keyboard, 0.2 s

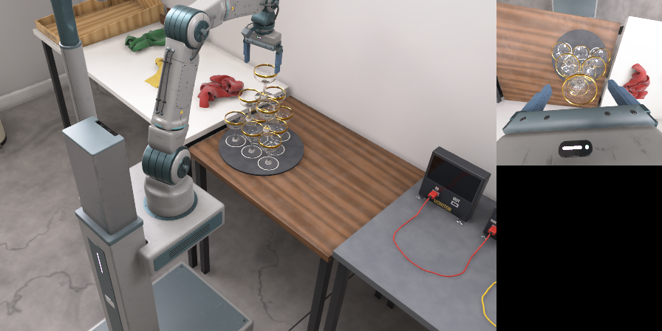R 68 844 1512, 0 100 0, -83 0 56, 110. Base. Camera 1220, 2 65 76, 100 -3 0

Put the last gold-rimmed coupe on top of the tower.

> a25 r13 s36
